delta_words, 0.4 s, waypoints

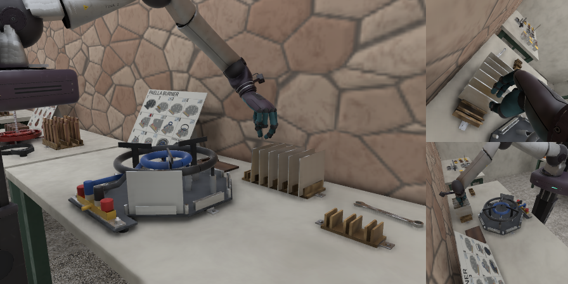R 159 215 1068, 0 100 0, 69 0 -73, 16, tips 15 31 125, 24 62 125, 6 62 125, -10 40 66, -22 39 59. Base. Camera 1189, 0 22 98, 100 2 0

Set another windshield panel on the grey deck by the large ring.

R right 5 down 42 near 5 cw 1t500500500i500500500m500500500r500500500l500500500 B500500500
